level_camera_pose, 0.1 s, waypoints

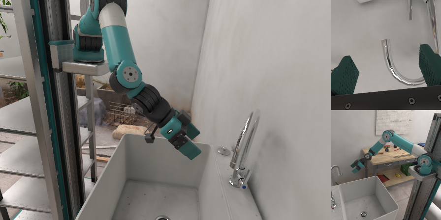R 113 294 469, 79 60 -11, 14 0 99, 94. Camera 1411, 4 39 92, 99 -10 0
R528573367579560489514500599094

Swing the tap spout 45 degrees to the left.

R538575365581558488515500599094
